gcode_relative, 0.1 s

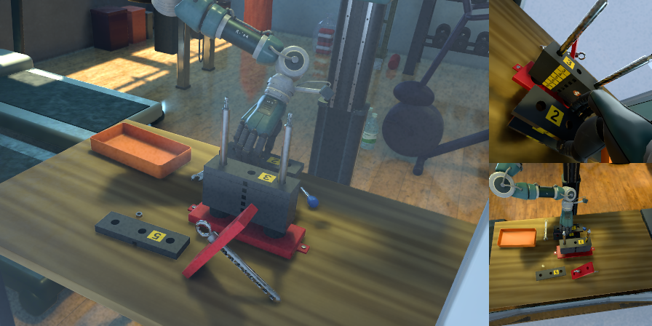R 358 -80 910, -1 -10 -100, 100 -8 0, 49, tips 16 15 124, 21 77 125, 4 80 126, -12 82 122, -28 74 109. Base. Camera 1184 241 1395, -80 -35 -49, -44 90 7

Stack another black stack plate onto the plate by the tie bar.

G91 G1 X0.5 Y-2.8 Z-16.3 A0.0 B0.0 C0.0 S33.9
